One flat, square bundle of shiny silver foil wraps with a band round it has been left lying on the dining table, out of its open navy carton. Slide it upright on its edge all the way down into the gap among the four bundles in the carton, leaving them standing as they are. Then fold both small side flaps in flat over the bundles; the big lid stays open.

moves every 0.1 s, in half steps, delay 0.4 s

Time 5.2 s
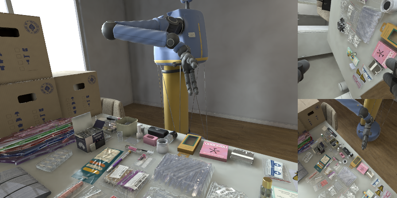C515 R554535447499550413518585549143t500417677i515582678m485582678e442459548

R523526480496522471500e527532479
R523526480496522471500
R523522480496522469500
R520522482496522469500
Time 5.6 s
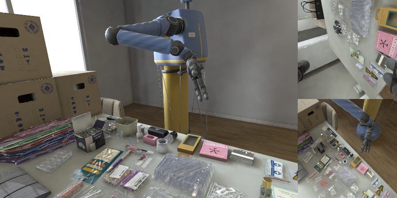C515 R558541443496548412542581542143t500417677i515582678m485582678e447466544

R520522482494522470500
R520522482494522470500
R522520484496520469500
R520520484496520469500
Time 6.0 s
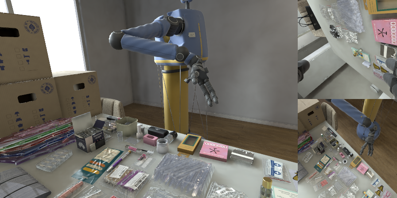C515 R563547437492547412566569531143t500417677i515582678m485582678e453474540

R520520484496522471500
R518520483496522471500
R517520485496522471500
R519518486496522469500
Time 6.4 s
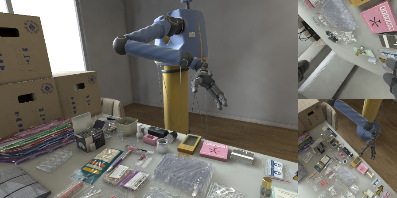C515 R567554432488547412586549515143t500417677i515582678m485582678e460485537

R517518485496522469500
R517518485496522471500
R517516485496522471500
R519518488498522471500
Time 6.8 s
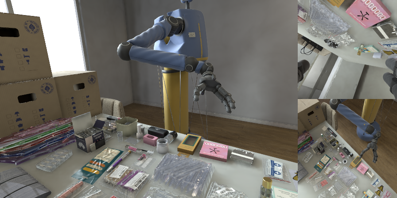C515 R571558429484548414595531500143t500417677i515582678m485582678e465492536

R517516487498524471500
R517518487498524471500
R517514487498524471500
R517512489498524471500
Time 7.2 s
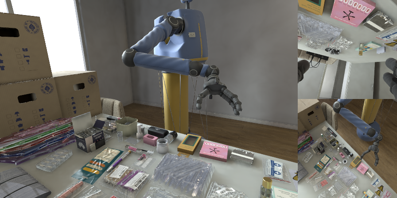C515 R575564425481551416598505481143t500417677i515582678m485582678e473506537

R517512489498524471500
R515508487498524473500
R515506489499524473500
R514506491499526473500
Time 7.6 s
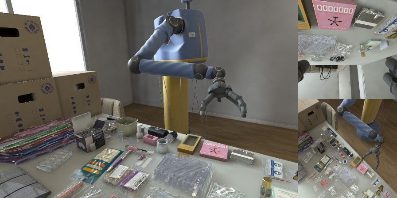C515 R578568422477554419593486465143t500417677i515582678m485582678e479516539

R516508491499526473500
R515510489499526473500
R515512489499528473500
R514514491499528473500
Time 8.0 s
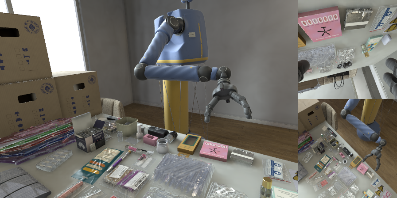C515 R581571418474560424577466447143t500417677i515582678m485582678e491531543

R516516491499528475500
R514518493501528476500
R514516491501528476500
R514516491501528476500
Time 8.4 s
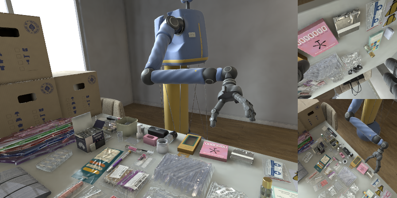C515 R584574416472565430559453434143t500417677i515582678m485582678e499538545

R514514491501528478500
R514514491503530478500
R514516493503530478500
R514516493503530478500
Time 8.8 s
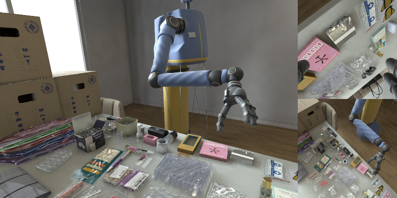C515 R587579414471572437533445423143t500417677i515582678m485582678e511544546

R512516492503532478500
R514516491504532480500
R514516491504532480500
R514516493504532480500
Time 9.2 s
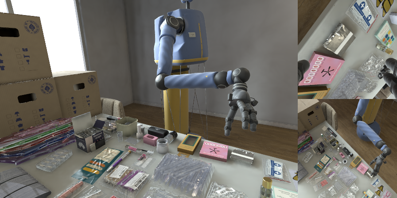C515 R590584411471579446502444417143t500417677i515582678m485582678e527549546

R512514492504532482500
R512516492504532482500
R512512492503528484500
R511510496502524488500
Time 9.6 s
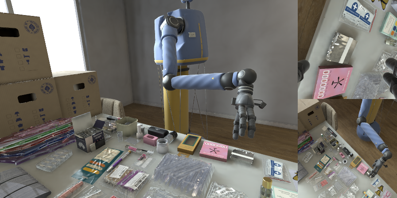C515 R593588409472585455476448418143t500417677i515582678m485582678e537550545

R507504497502518492500
R504502499501510494500
hold
R500496502500502500500
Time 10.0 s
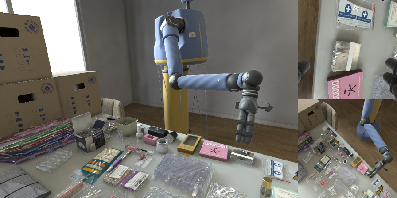C515 R595592407474590464452456424143t500417677i515582678m485582678e548549543

hold
R500496502
hold
hold
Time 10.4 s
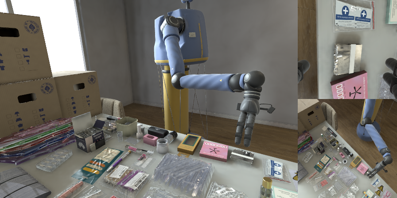C515 R596594407474591467445458428143t500417677i515582678m485582678e552548542

R501494504
R501490504
R499492504
hold
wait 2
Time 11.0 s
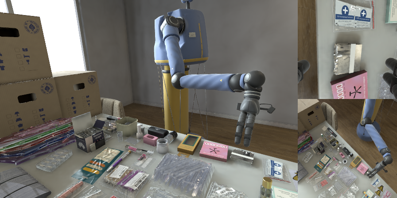C515 R596593407474591467445458428143t500417677i515582678m485582678e552548542

R500506502
R498520502t500499500i500501500m500501500
R496536501498500500500
R496548501i500501500m500501500
R496556501
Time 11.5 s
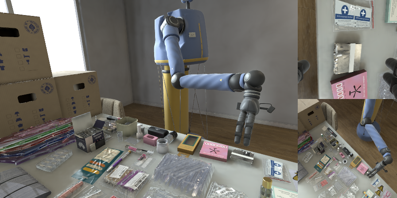C515 R596593407474591467445458428143t500417677i515582678m485582678e552548542

R498554502
R499544504
R501532506t500501500i500499500m500499500
R506518511t500505501i500496501m500496501
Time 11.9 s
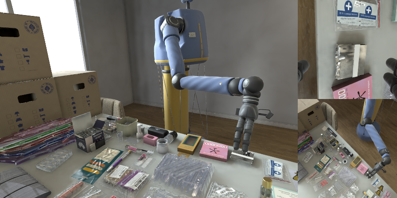C515 R595603407474591467445458428145t500415677i515583678m485583678e554550544

R512508519t500504500i500496500m500496500
R517500524t500506501i500495501m500495501
R519494526t500513503i500489503m500489503
R519494526t500502500i500497500m500497500
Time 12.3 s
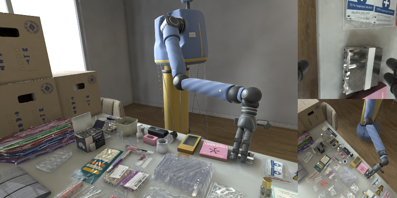C515 R595613407474591467445458428144t500416677i515582678m485582678e556552546

R519494526i500498499m500498499
R521494527t500497497i500500498m500500498
R519494526t500501499i500497499m500498499
R514492521t500504500m500497500
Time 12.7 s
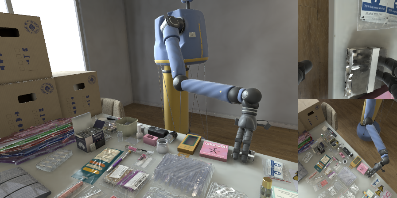C515 R598613411474591466445458428130t500424678i515576679m485576679e555553548

R507492514t500507501i500495501m500495501
R501492504498500502500t500517502i500487502m500487502
R498490498t500503500i500495500m500496500
R495488495495500503500t500499499m500498499
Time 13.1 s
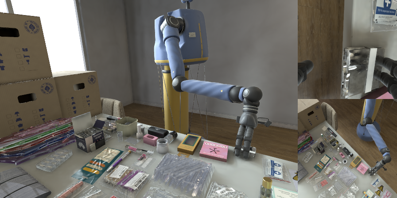C515 R602613417474590466445457428126t500424677i515573678m485573678e554555551

R493488494495500503500t500496499i500500499m500499499
R491488494495500503500t500501499
R493488494495500503500t500504500i500496500m500496500
R495490495495500503500t500504500i500499500m500499500
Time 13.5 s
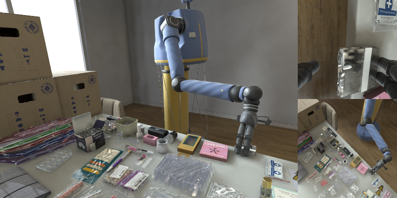C515 R603611417474590465445456429107t500434678i515564679m485564679e553555550

R495490495495500503500t500509500i500494500m500494500
R496490497495500503500t500502500i500497500m500497500
R500492500495500505500t500502500i500495500m500496500
R502494502495500505500t500501500i500496500m500496500
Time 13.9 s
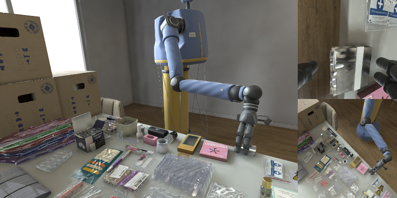C515 R601610415471588462447452430106t500434677i515563678m485562678e550554549

R501494504495500503500i500495500m500495500
R501494504496500501500t500503500i500495500m500495500
R501494504495500503500t500504500i500495500m500495500
R502496502495500503500i500496500m500496500
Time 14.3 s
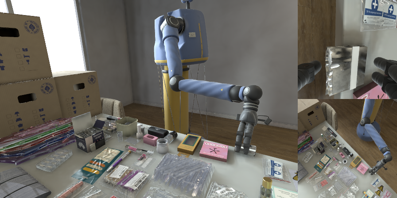C515 R600609414468585459448448432097t500439677i515558678m485559678e548553548

R502496502495500503500t500503500i500496500m500496500
Rt500503500
R500494502498500502500t500503500
R502494502t500504500
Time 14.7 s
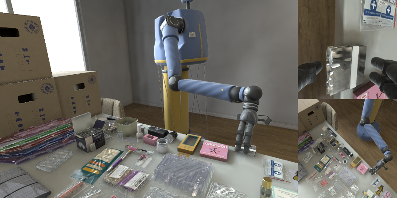C515 R600609415467583456449445434088t500442677i515553678m485553678e546552547

Rt500501500i500498500m500498500
Rt500507499i500494499m500494499
Rt500502500i500498500m500498500
Rt500502500i500501500
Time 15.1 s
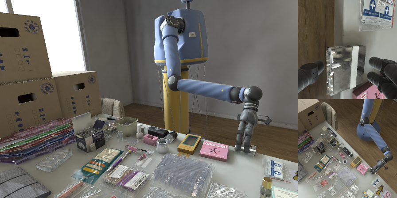C515 R600608415466582454450442435082t500446677i515550678m485550678e545552547

R501494504m500502500
R501492504t500503500i500499500m500499500
R501488504i500497500m500497500
R503486505502500500500t500503500
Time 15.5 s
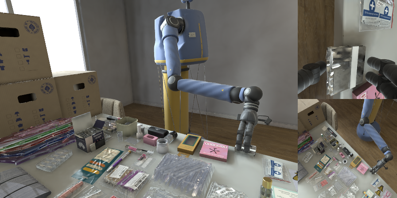C515 R601608415466582454450443435075t500450677i515547678m485547678e545552547

R503484507m500499500
R503482507t500505500i500496500m500496500
R503480507t500505500i500495500m500495500
R503478505t500503500i500497500m500497500
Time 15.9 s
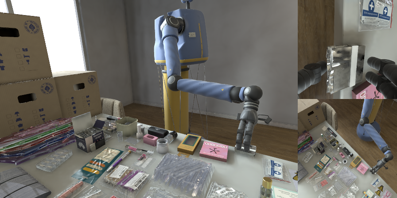C515 R601607415466582454450443435072t500452677i515546678m485546678e545552546

R501480504t500503500i500497500m500497500
R501480504i500499500
R502480502t500505499i500496499m500496499
R500480502t500506500i500495500m500495500
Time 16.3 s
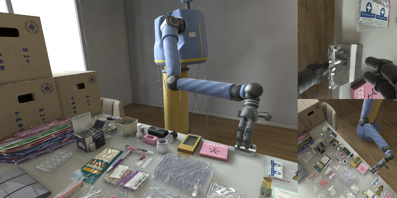C515 R601604416466582455450443435063t500457677i515542678m485542678e544551546

R500480502i500495500m500495500
R500482500t500505500i500496500m500496500
R498482500t500505500i500495500m500495500
R498482500t500505500m500495500
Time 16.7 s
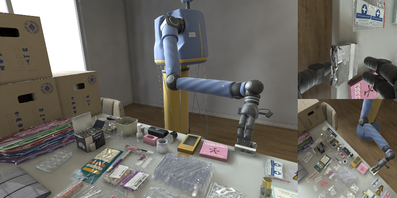C515 R602600416466582455450443435055t500461676i515539678m485538678e543550544

R498484500t500505500i500496500m500495500
R496484497t500505500i500496500m500495500
R495484497t500505500i500496500m500495500
R496486497t500505500i500496500m500496500
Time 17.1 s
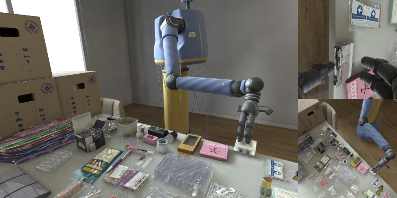C515 R601597416465582455450443435045t500467677i515534678m485533678e542549544

R496488497t500505500i500496500m500496500
Rt500505500i500496500m500496500
Rt500505500i500496500m500496500
Rt500505500i500496500m500496500
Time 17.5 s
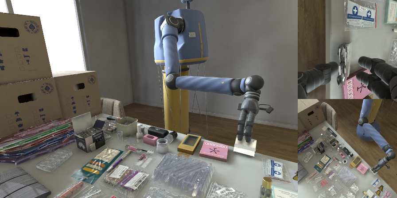C515 R600595415466582455450443435032t500473677i515529678m485527678e541548543

R501496504t500505500i500496500m500496500
R503498505t500505500i500496500m500496500
Rt500505500i500496500m500496500
R501496504i500496500m500496500
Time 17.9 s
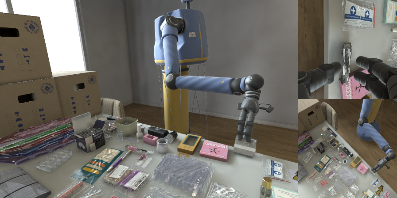C515 R600594414466582455450443435023t500479677i515525678m485523678e541548542

R501490504i500496500m500495500
R503482505i500496500m500495500
R503472505i500495500m500495500
R501462506i500495500
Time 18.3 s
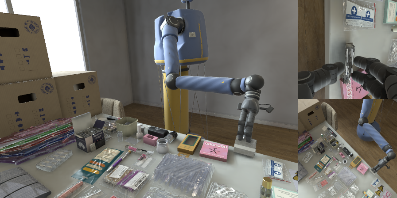C515 R600595415465582455450443435013t500484677i515520678m485519678e541548542

R500450502t500503499i500499500m500497499
R496442497t500507498i500497499m500495498
R494440491t500510496i500495497m500493497
R490444488t500510496i500494497m500493497
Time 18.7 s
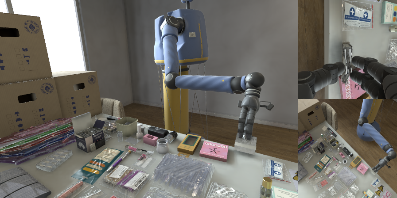C515 R601591415465582455450443435010t500484677i515517678m485516679e540547542

R490456490
R493470492
R496484497500500502500
hold
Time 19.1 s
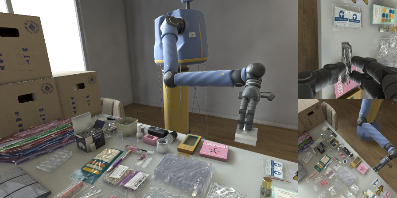C515 R599578413466582455450443435006t500486676i515516678m485514678e538542537

hold
hold
R487492501
R472488498500500498500
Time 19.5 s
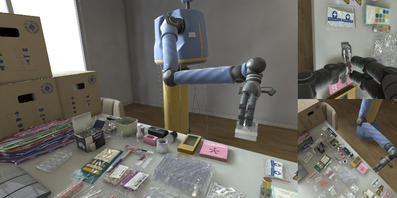C515 R598575412465582455450443435005t500487676i515515677m485514678e537541536

R450484494
R430480491502500498500
R411476487504500499500
R400474487505500497500
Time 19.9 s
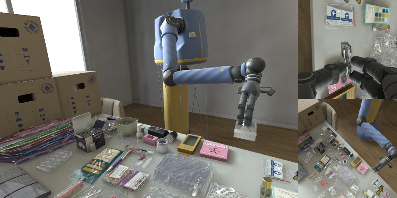C515 R595574411465582455450443434005t500487676i515515677m485514678e535541536

R394472488503500496500
R392476490502500498500
R392476490502500498500
R393476492502502498500
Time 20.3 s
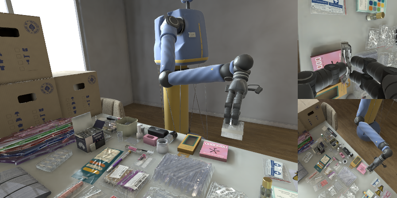C515 R580571409467584457449446433005t500487676i515515677m485514678e530543539

R391478493504502499500
R389478495
R391480495502500500500
R393480496502500498500
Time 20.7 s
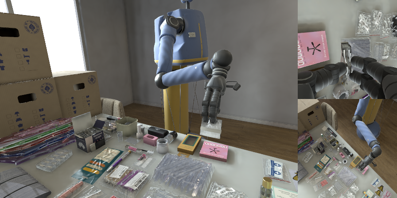C515 R556566406470586459448449431005t500487676i515515677m485514678e523546543

R394480498502500498500
R391482502504500499500
R392488508504502499500
R393490514504502499500
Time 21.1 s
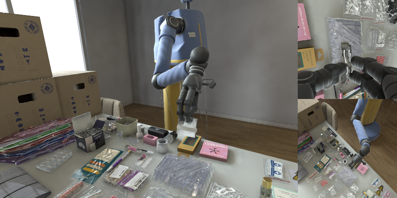C515 R529562404471588462447452430005t500487676i515515677m485514678e517547547

R392492518505500497500
R392492520505500497500
R393496523507502497500
R393496524507502497500
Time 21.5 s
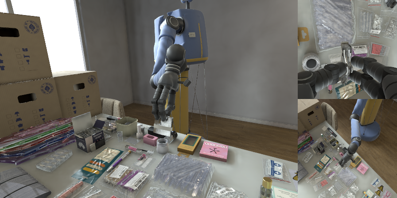C515 R508561405473590464446455429005t500487676i515515677m485514678e515548548

R393498531507500495500
R395498535509500494500
R398498540512500492500
R401500545514500493500
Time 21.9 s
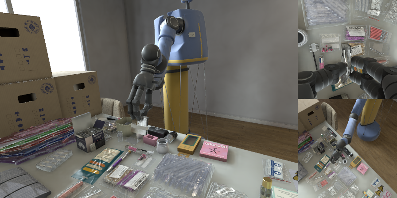C515 R481560410477592469444461427005t500487676i515515677m485514678e510547550

R401502551514500491500
R401504555514502491500
R405504556514502493500
R408504556512500492500
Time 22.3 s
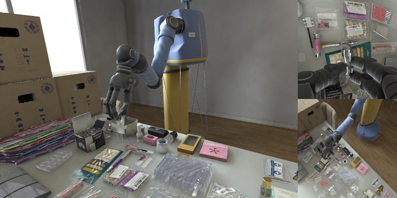C515 R461561417482595475443470424005t500487676i515515677m485514678e507546550

R419502553510500492500
R433500545509500496500
R454500535507500497500
R470500524504500499500
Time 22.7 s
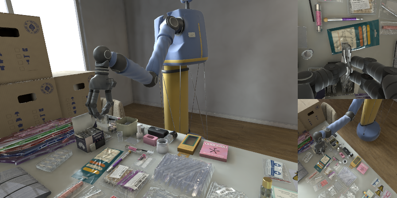C515 R440563429489598485440482422005t500487676i515515677m485514678e500542550

R485496513
hold
hold
hold
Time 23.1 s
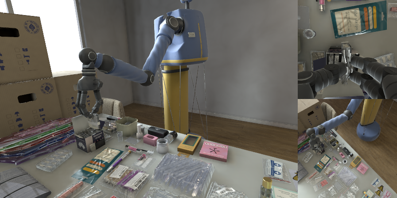C515 R426565438494599491440489421005t500487676i515515677m485514678e493540551

hold
R502496502
R504496503
hold
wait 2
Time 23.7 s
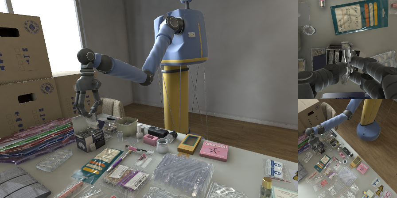C515 R426565438494599491440489421005t500487676i515515677m485514678e492540551

R497500504
R494506507500500498500
R488512510502500498500
R483516511
R483516513
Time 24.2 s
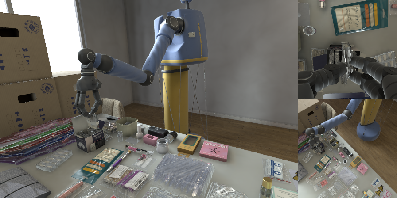C515 R426565438494599491440489421005t500487676i515515677m485514678e492540551

R483514515500500500500
R483508515
R485502515
R487502514
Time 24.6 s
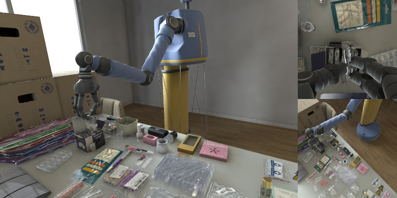C515 R423569440494600493440491421005t500487676i515515677m485514678e491540552

R490506510
R494510507
R499516506
R501520504
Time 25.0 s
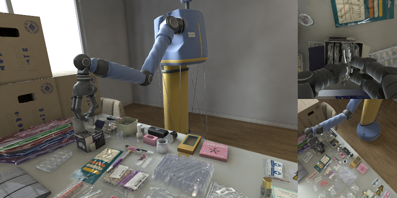C515 R419571442495600493440491421005t500487676i515515677m485514678e490541553

R502522502500500500500
R500526502
R500532502
R502534502
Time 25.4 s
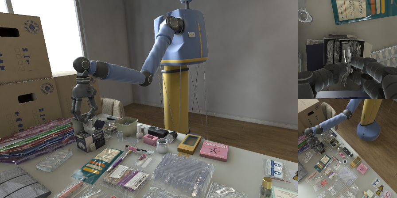C515 R418575443495600493440491421005t500487676i515515677m485514678e490541554

R502530502
R501524504
R501520504
R502512502t500505498i500497499m500495498
